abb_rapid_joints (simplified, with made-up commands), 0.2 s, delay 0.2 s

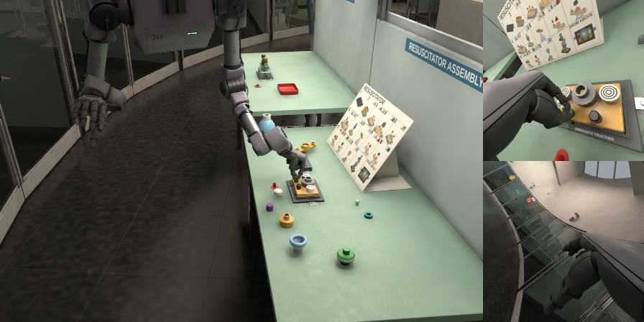R joints -20 14 135 -23 -35 16, 450 -343 472, 69 -31 -65, 71 12 69, 96, tips 15 -12 123, 26 105 124, 5 106 125, -16 106 122, -40 102 103. L joints -17 4 80 -31 -78 119, 232 409 62, 0 0 -100, 31 -95 0, 0, tips 15 -37 124, 21 -55 126, 5 -44 73, -11 -40 65, -27 -38 59. Torso joints 645. Base. Camera 1561 -398 916, -82 35 -45, 40 92 -2
T_ROB_R: MoveAbsJ [-20.2,13.7,134.6,-22.8,-35.5,15.8], v10, fine, tool0;
T_ROB_R: g_MoveTo 96.0;
T_ROB_R: Set_thumb [15.0,-12.1,123.1];
T_ROB_R: Set_index [25.9,105.4,124.4];
T_ROB_R: Set_middle [5.0,106.3,125.3];
T_ROB_R: Set_ring [-16.1,106.2,121.7];
T_ROB_R: Set_little [-39.7,102.0,103.2];
T_ROB_L: MoveAbsJ [-16.6,4.2,80.0,-31.4,-78.5,119.1], v10, fine, tool0;
T_ROB_L: g_MoveTo 0.0;
T_ROB_L: Set_thumb [14.6,-36.9,124.3];
T_ROB_L: Set_index [21.1,-54.6,125.6];
T_ROB_L: Set_middle [5.0,-43.5,73.4];
T_ROB_L: Set_ring [-11.3,-40.3,65.1];
T_ROB_L: Set_little [-27.1,-37.8,58.9];
Set_torso [644.6];
Set_base [0.0,0.0,0.0];

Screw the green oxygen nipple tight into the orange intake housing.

T_ROB_R: MoveAbsJ [-20.2,13.5,134.7,-22.7,-35.5,15.5], v10, fine, tool0;
T_ROB_R: Set_thumb [15.0,-12.0,123.1];
T_ROB_L: MoveAbsJ [-29.1,9.0,85.4,-37.1,-45.4,89.1], v300, fine, tool0;
T_ROB_L: Set_thumb [15.7,-47.9,120.4];
T_ROB_L: Set_index [20.1,-44.6,121.1];
T_ROB_L: Set_middle [5.0,-43.5,68.2];
T_ROB_L: Set_ring [-11.4,-40.3,60.9];
T_ROB_L: Set_little [-27.1,-37.7,54.8];
Set_base [0.0,-0.1,0.0];
